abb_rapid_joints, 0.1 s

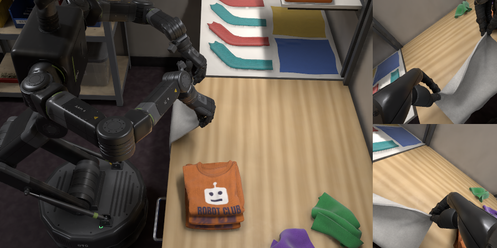R joints 100 40 -99 106 67 -66 71, 520 -111 917, -12 11 -99, 99 7 -12, 0, tips 15 46 124, 22 53 127, 4 50 125, -13 47 122, -28 49 109. L joints 62 42 -57 113 52 -81 54, 487 122 884, -12 -15 -98, -98 17 10, 1, tips 15 -38 125, 21 -53 126, 10 -56 127, -13 -47 122, -28 -49 109. Torso joints 249. Base. Camera 519 -1150 2009, -3 68 -74, 100 4 0
T_ROB_R: MoveAbsJ [100.5,40.1,-98.6,105.9,67.0,-65.8,70.8], vmax, fine, tool0;
T_ROB_R: g_MoveTo 0.0;
T_ROB_R: Set_thumb [15.1,45.6,124.2];
T_ROB_R: Set_index [22.1,53.2,126.5];
T_ROB_R: Set_middle [3.6,50.1,124.6];
T_ROB_R: Set_ring [-12.6,46.8,121.6];
T_ROB_R: Set_little [-28.0,48.7,109.4];
T_ROB_L: MoveAbsJ [61.8,41.7,-56.8,113.3,51.7,-81.3,53.7], vmax, fine, tool0;
T_ROB_L: g_MoveTo 1.3;
T_ROB_L: Set_thumb [14.6,-38.0,125.4];
T_ROB_L: Set_index [21.4,-52.8,126.3];
T_ROB_L: Set_middle [9.8,-55.9,126.9];
T_ROB_L: Set_ring [-12.8,-46.6,121.8];
T_ROB_L: Set_little [-27.8,-48.8,109.2];
Set_torso [248.8];
Set_base [0.0,0.0,0.0];

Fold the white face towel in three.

T_ROB_R: MoveAbsJ [98.5,37.9,-98.6,99.9,67.3,-63.8,67.6], vmax, fine, tool0;
T_ROB_R: g_MoveTo 0.4;
T_ROB_R: Set_thumb [22.0,87.9,95.8];
T_ROB_R: Set_index [18.0,24.0,111.9];
T_ROB_R: Set_middle [4.8,38.5,117.5];
T_ROB_R: Set_little [-27.9,48.7,109.4];
T_ROB_L: MoveAbsJ [62.1,39.9,-57.4,109.0,51.2,-80.4,52.0], vmax, fine, tool0;
T_ROB_L: g_MoveTo 0.0;
T_ROB_L: Set_thumb [21.5,-85.6,96.2];
T_ROB_L: Set_index [18.2,-25.1,112.1];
T_ROB_L: Set_middle [4.8,-38.5,117.7];
T_ROB_L: Set_ring [-12.8,-47.4,121.6];
T_ROB_L: Set_little [-27.7,-49.1,109.2];
